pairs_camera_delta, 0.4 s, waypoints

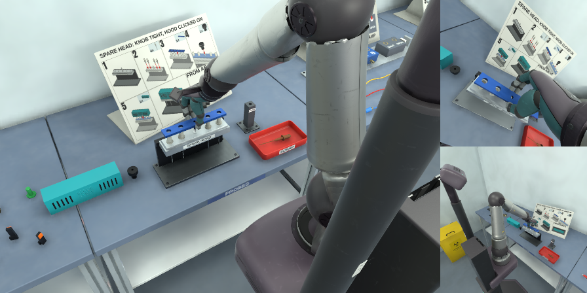R -70 -70 953, -3 72 69, -52 -60 61, 25, tips 14 27 124, 24 67 125, 6 68 125, -10 43 56, -22 42 51. Base. Camera 1657, 1 -70 -71

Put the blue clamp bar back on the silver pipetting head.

position x=+0 y=+3 z=+3 grip=-15 thumb thumb_x=+1 thumb_y=+14 thumb_z=-3 index index_x=-1 index_y=-7 index_z=-2 middle middle_x=+0 middle_y=-7 middle_z=-2 ring ring_x=+0 ring_y=+0 ring_z=+0 little little_x=+0 little_y=+0 little_z=+0
